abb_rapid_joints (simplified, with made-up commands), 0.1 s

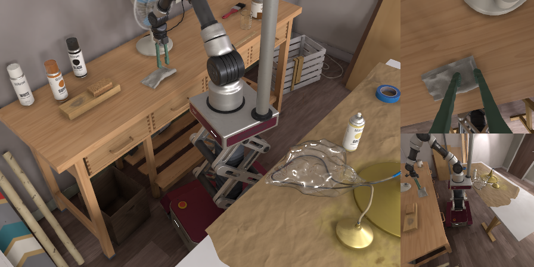R joints 92 41 12 107 -13 33 5, 99 -501 911, 0 0 -100, -98 -22 0, 32. Torso joints 238. Camera 789 1157 2111, -34 -64 -69, -87 50 -3
MoveAbsJ [92.0,40.8,12.0,107.0,-12.5,33.1,5.0], v10, fine, tool0;
g_MoveTo 32.4;
Set_torso [237.9];

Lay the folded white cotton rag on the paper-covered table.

MoveAbsJ [94.9,42.0,13.7,106.7,-15.2,32.8,-2.6], v150, fine, tool0;
